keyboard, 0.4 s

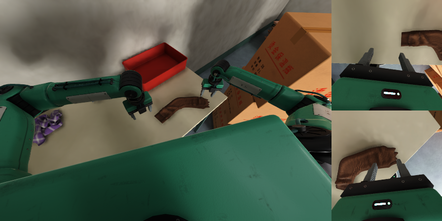R 273 598 462, 0 100 0, 100 0 -9, 58. L -118 492 265, -1 100 2, 86 0 52, 76. Base. Head -14 60. Camera 684, 0 87 50, 100 0 0

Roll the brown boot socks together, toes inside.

R> d10 r3 w1 L> a71 r14 s52 k1 e5 l1 z3
